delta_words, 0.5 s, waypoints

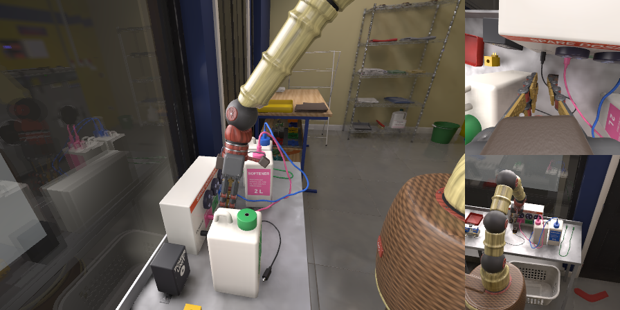R -38 417 488, -20 96 -20, 5 22 98, 22. Camera 539, -2 44 90, 100 5 0

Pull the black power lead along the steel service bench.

R right 72 up 8 near 6 tipaway 8 ccw 32 tipright 3 close 2
